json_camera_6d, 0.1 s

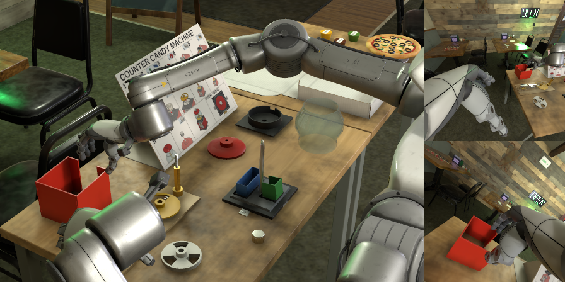R -280 50 1631, -27 71 65, -80 -54 26, 56, tips 13 15 134, 25 86 135, 7 87 136, -12 87 131. L -152 161 1049, 22 44 87, 91 22 -34, 104, tips 9 10 133, 25 -112 135, 6 -113 135, -11 -113 131. Base. Camera 1092, 0 -84 -54
{"right": {"position": [-0.280, 0.050, 1.631], "rotation": [-0.534, 0.451, -0.715, -0.801, -0.541, 0.258], "gripper": 0.056, "thumb": [0.013, 0.015, 0.134], "index": [0.025, 0.086, 0.135], "middle": [0.007, 0.087, 0.136], "ring": [-0.012, 0.087, 0.131]}, "left": {"position": [-0.152, 0.161, 1.049], "rotation": [0.337, -0.873, 0.353, 0.915, 0.215, -0.342], "gripper": 0.104, "thumb": [0.009, 0.010, 0.133], "index": [0.025, -0.112, 0.135], "middle": [0.006, -0.113, 0.135], "ring": [-0.011, -0.113, 0.131]}, "base": [0.000, 0.000, 0.000]}

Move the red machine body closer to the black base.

{"right": {"position": [-0.297, 0.067, 1.639], "rotation": [-0.478, 0.471, -0.741, -0.827, -0.526, 0.200], "gripper": 0.056, "thumb": [0.013, 0.015, 0.134], "index": [0.025, 0.087, 0.135], "middle": [0.007, 0.087, 0.136], "ring": [-0.012, 0.087, 0.131]}, "left": {"position": [-0.152, 0.161, 1.049], "rotation": [0.338, -0.873, 0.352, 0.915, 0.216, -0.342], "gripper": 0.104, "thumb": [0.009, 0.010, 0.133], "index": [0.025, -0.112, 0.135], "middle": [0.006, -0.113, 0.135], "ring": [-0.011, -0.113, 0.131]}, "base": [0.000, 0.000, 0.000]}
